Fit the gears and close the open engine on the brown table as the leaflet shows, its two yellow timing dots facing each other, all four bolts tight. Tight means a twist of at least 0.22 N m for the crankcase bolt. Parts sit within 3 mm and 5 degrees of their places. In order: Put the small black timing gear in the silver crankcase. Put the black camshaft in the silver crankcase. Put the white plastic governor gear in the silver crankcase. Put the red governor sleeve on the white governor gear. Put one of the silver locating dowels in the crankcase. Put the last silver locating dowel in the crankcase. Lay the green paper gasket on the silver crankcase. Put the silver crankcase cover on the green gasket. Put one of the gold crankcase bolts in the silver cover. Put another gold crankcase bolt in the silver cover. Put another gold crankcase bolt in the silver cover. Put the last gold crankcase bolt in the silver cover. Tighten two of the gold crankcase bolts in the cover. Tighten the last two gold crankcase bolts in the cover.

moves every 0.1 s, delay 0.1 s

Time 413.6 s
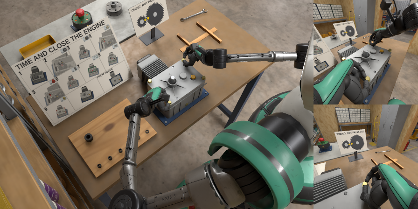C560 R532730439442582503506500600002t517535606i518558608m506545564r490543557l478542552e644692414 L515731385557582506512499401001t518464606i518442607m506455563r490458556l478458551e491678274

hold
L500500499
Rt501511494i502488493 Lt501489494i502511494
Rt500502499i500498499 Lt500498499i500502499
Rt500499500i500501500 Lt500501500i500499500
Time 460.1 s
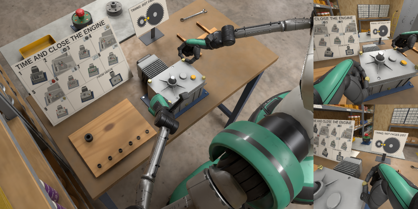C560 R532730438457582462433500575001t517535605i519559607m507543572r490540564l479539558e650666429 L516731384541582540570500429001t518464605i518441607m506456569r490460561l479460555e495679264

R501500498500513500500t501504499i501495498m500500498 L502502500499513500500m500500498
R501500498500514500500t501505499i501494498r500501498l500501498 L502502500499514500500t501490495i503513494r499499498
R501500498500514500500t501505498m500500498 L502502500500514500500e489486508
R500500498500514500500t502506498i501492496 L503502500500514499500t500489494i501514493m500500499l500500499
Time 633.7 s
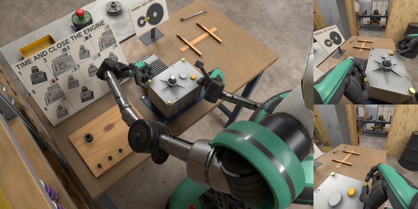C560 R552729415463582544576500565008t518531606i518562608m507546563r490543556l478541551e631713363 L497729409554582480466500406009t517470606i518438608m506455566r490458559l478459553e500677325

Ri499504499m500499506r500499503l500499503 Lm500500506r500502503
Rt499500499m500500506r500498506l501498505 L500500500i500499500m500500506r500502503l501501504
R501499500500499500500i500499500m499500506r500500504l500499503 L500500500500498500500m500500504r500500502
R501500501500489500500m499499505r500500504l500500503 L500500499500487500500m500500502r500500502
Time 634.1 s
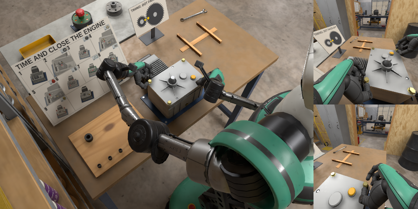C560 R552729415463582544576500565012t518528606i517566608m507545569r490541561l478540556e631713363 L497729409554582480466500406012t517472606i517434608m506456572r490460563l479461557e500677325

R501500502499476500500r500500502l500500502 L499500498500474500500m500500501r500500502l500500502
R502500501499467500500r500500502e547498520 L500500496500466500500r500500502
R503499500500466500500m500500501l501500501 L501499496500464500500
R502499501500466500500r500500502l501500501 L502499497500464500500m500500501
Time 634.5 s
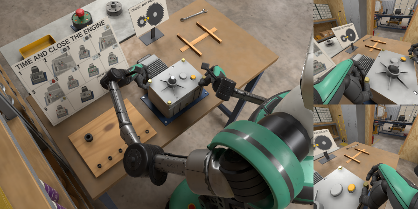C560 R552729415451582529551500586011t517529606i518566608m506543573r490541565l478540558e642713367 L496730409557582500501499400012t517472606i518434608m506456574r490460565l479461560e497684310

R501499502500466501500r500499501e546484530 L501500498501464500500r500500501
R501499503500465501500l500499501 L502501498501464500500
R501500503499465500500 L502500498500464500500
R500499502499466500500 L503499499500464499500
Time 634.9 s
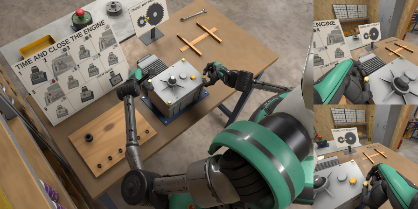C560 R552729415443582500499500600011t517529606i518566608m506543574r490540566l479539560e664705383 L496730409548583530554499416011t517472606i518434608m506456574r490460566l479461560e497688289

R499499503499466501500e530466542 L503499499501464499500
R499499503499465501500 L502500499501463500500
R500499503499465501500 L501500499500463500500
R500499503499466500500 L501500500499462500500
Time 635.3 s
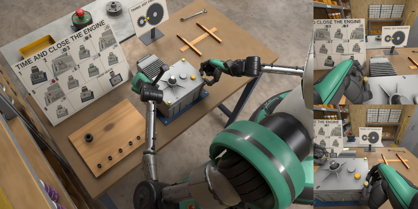C560 R552729414448582476458500591011t517529606i518566608m506543574r490540566l479539560e672695396 L497729409531582549585500447011t517472606i518434608m506456574r490460566l479461560e505695286

R499499503500466500500 L501500500499462500500
R498498504500466501500 L501501499499463500500
R498498504499468501500t500502500i500497499 L501502498499464500500t500498501i500502500e533515529
R499498504499478501500t500505500i500494499 L502502499499475500500t500495500i500505500
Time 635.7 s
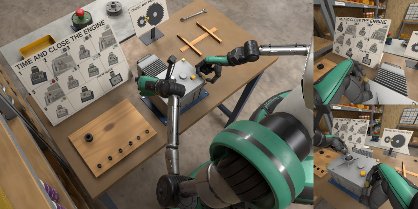C560 R552729413465582455421500561011t517529606i518566608m506543574r490540566l479539560e673680411 L496729409504582558600499495011t517472606i518435608m506456574r490460566l479461560e520706294

hold
R500499499i500495500 Lt500497500i501505500
Ri500495500 Li501505500
Rt500501500i500498500 Lt500498500i501505500
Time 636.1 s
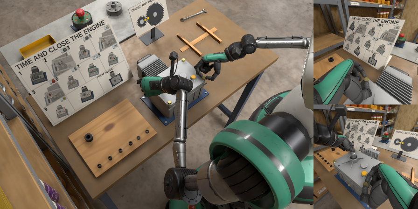C560 R552728414471582450413500550003t517534606i518560608m506543574r490540566l479539560e670677416 L496730409494582557599500510004t517467606i518440608m506456574r490460566l479461560e525708299

Rt500502500i500501499 Lt500498500i500501500
Rt500503500 Lt501496497i501506496m500500499r500499499l500500499
Rt501501499i501496499 Lt501489493i502512492m500500497r500500497l500500497
Rt501508495i502489495m500500498r500500498l500501498 Lt502483489i504518487l501500497
Rt502515491i503483491m500500497r500500497l501500497 Lt502483491i504518488m500500497r500500497
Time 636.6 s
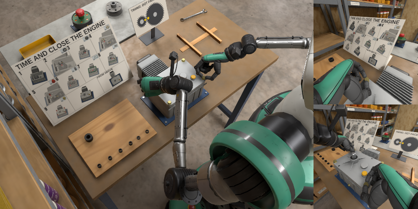C560 R552728414471582450413500550002t518535606i518560608m506544574r490540566l479539560e670677416 L496730409495582557599499510002t517466605i518442608m506456572r490460564l478461558e525708300

R500500500t502518489i503482489m500500497l501501497 Lt503482490i504519487m500500497r500500497l501499498
R500500500500501500500t502519489m500500497r500500497l501501497 L500500500500501501500m500500497r500500497l501500498
R501501499500512499500t502519488i503482488m500500497r500500497 L499500500500513501500m500500497r500500497l500500498
R502501498500524499500m500500497r500500497l500500498 L498500501500526500500m500500497r500500497l500500498
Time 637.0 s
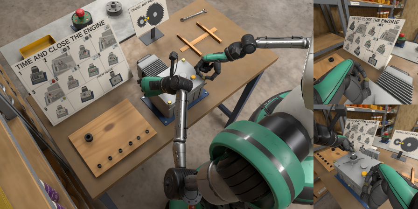C560 R552728414471582451414500551001t518534607i520558608m506544570r490540562l479540555e671677415 L496730409495582557600500509001t517465605i519442609m506456569r491460561l479460555e524707298

R502502497500532500500i503482488m500500497r500500497l500500498 L498500502500534499500
R502502497500534500500 L498500502500537500500t503483491m500500497r499499498l500499498e463480476
R502502497500535500500m500500497r500501497l500501498 L499500503500537500500
R502502497500535500500 L499501503500537500500
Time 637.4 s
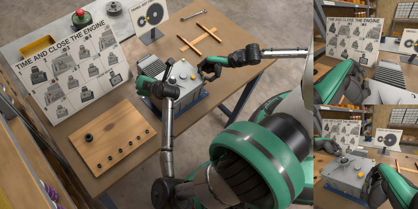C560 R551728414453582468444500583001t518535607i518558608m506544566r491540559l479540553e674687405 L496729409521582553593500463001t517465605i519442609m506456565r490460558l479460553e510700288

R502503497500535500500m500501497l500501498 L500501503500537500500m500499498r500499499l500499499
R502503497500535500500r499501499 L500501503500537500500
R502503497500535500500 L500502503500536499500
R501503497500535500500 L500502503500536499500r500499499
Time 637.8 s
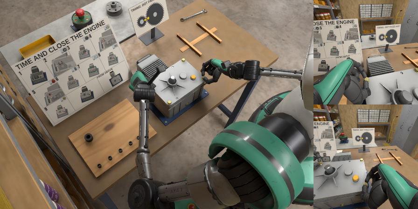C560 R552728415443582494489500599001t519535607i518558608m506545563r490541556l478542551e666702387 L496729409544582535563500422002t517465605i519442608m506455563r490459557l478459552e497688289

R501503497500534499500r500502499 L500502503500536500500
R500502497500534499500e456521468 L501502503500536500500
R500502497500535499500 L501502503500536500500
R499502497500535500500 L501501503500537500500
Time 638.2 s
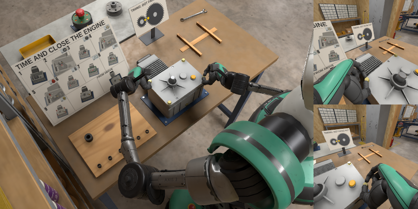C560 R552728415445582518530500595001t520535607i518558608m506545563r490543556l478542551e654710376 L496729409556582513524499403002t517465606i519442608m506455563r490458556l478458551e495685297

R499502497500535500500e451507477 L502502503500537500500
R499502498499533500500t500515491i503485491 L502501503500535500500t503486493i503516490r500499500
R499502498499522499500t500506497i501494497 L502501501500524500500t501494498i501507497
Rt500499500i500501500 L502501500t500501500i500499500r500501500
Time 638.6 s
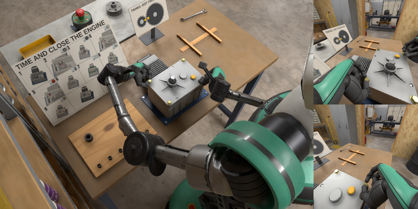C560 R552728415461582543574500567001t520535607i519558608m506545563r490543556l478542551e632713365 L496729409555582483470500405002t517466606i518442608m506455563r490457556l478458551e499677324

R500502499500502500500 Lr500501500
Rt500498500i500502500 Lt500502500i500497500
Rt500497500i500503500 Lt500503500i500497500
Rt500494500i499506500m500500501r500499501l500500501 Lt500506500i500494500m500500501r500500501l500500501
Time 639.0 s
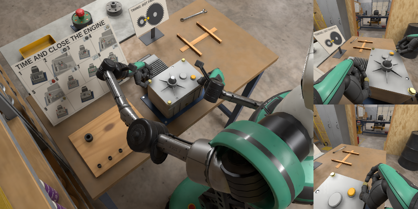C560 R553729415463582544577500564003t520534607i518559608m506545563r490543556l478542551e632713365 L497729409554582481466500406004t517467606i519441608m506455563r490458556l478458551e499676325

Rt499495501i499506500m500499505r500498504l500499503 Lt500504500i499494499m500501505r500500503
Rt498497500i499504500m500498507 Lm500500506r500501503l501502505
Ri500501500m500499507r500499506l501498505 Lt500500501i499499500m500500506r500501507l500501504
Rm500500506l500500503 Lm500500506l500501502
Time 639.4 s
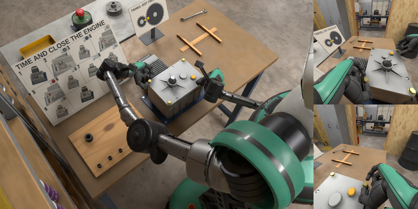C560 R552729415463582544577500564011t518528607i517566608m506543569r490541559l478540554e632713365 L497730409554582480466500406012t517472606i518434608m506455568r490459560l479460555e499677325

Rr500500502l500500503 Lm500501505l500500502
Rr500500502l500500502 Lr500500502
Rr500500502 Lr500500502
Rm500500501l500500501 Ll500500502
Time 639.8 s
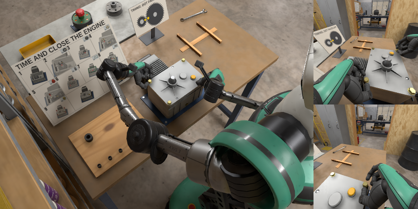C560 R552729415463582544577500564011t518528607i518566608m506543573r490541564l478540558e632713365 L497730409554582481466500406011t517472607i517434608m506456574r490460565l478460557e499677325

Rr500500502l500500501
hold
Rr500499501 Ll501501501
R500500501
Rl501499501
hold
R501500500
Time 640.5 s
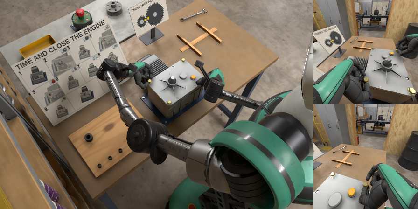C560 R553729415463582544577500564011t518528607i518566608m506543574r490540566l479539560e632713365 L497730409554582480466500406011t517472607i517434608m506456574r490460566l479461560e499677325

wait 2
R501499500500487500500 L499500499500487500500
R501499501500473499500 L499500499500472501500
R502499501500466500500e549496522 L500501496500464500500
R502499500500466500500 L502499496501463500500
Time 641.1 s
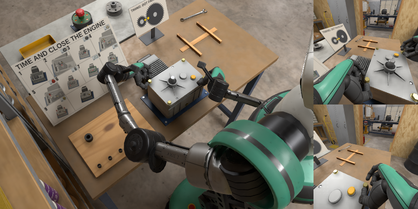C560 R552729416456582537565500576011t518528607i518566608m506543574r490540566l479539560e638713367 L496730409556582490483499401011t517472607i517434608m506456574r490460566l479461560e497681315

R502500501499466500500 L502499496501464500500
R501500502499465500500 L502500498500464500500
R501500503499465501500e545478534 L502500498500464499500
R500499503500465501500 L502500498501464499500
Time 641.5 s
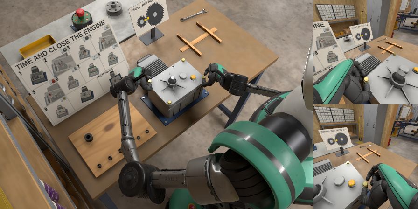C560 R552729415445582513522500598011t518528607i518566608m506543574r490540566l479539560e657709378 L496730409553583518533499406011t517472607i517434608m506456574r490460566l479461560e495685294

R500499503500466501500 L503500498501464499500
R500498502499466500500 L502499499500464500500
R500499502499465500500e523460543 L501499499500463500500
R499499502499465501500 L501500500500463500500
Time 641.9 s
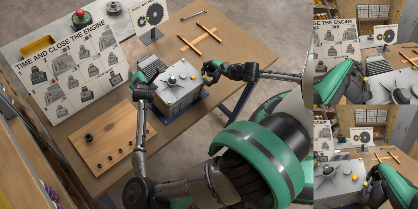C560 R552729414446583482469500595011t518528607i518566608m506543574r490540566l479539560e672694397 L497729409536582544578500437011t517472607i517434608m506456574r490460566l479461560e502693286

R499499503499466501500 L501501500500463500500
R499499503499466501500 L501501500500462500500
R499498504499466500500 L501501499499462500500e536522528
R498498504499468500500t500503500i500497500 L501501498499465500500t500497500i500503500
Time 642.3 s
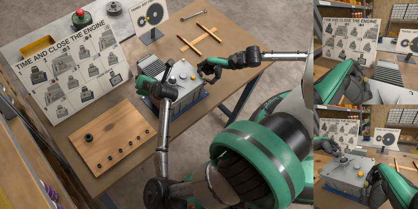C560 R552729413461582459428500569011t518528607i518566608m506543574r490540566l479539560e673679413 L496729409510581557599500483011t517472607i517434608m506456574r490460566l479461560e516704294

R498497503500479501500t500505500i500495500 L501501499499477500500t501495500i501505500
Ri501495500 L501502499i501505500
Ri501495500 Lt500497500i501506500
Rt500502500i501495500 L500501499499499500500i501505500
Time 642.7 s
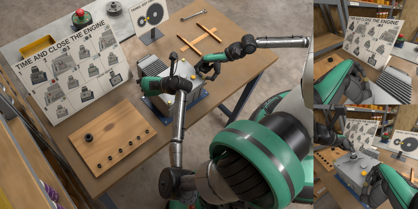C560 R552728414471582451413500550005t518532607i518561608m506543574r490540566l479539560e670676416 L496729409495582558600500510005t518467607i518439608m506456574r490460566l479461560e522706299

Ri500495500 Lt500498500i501505500
Rt500502500i500500499 Lt500499498i500503498
Rt500503499 Lt501492495i501510494m500500498r500500497l500500498
Rt500502498i501496498 Lt502485491i503516489m500500497
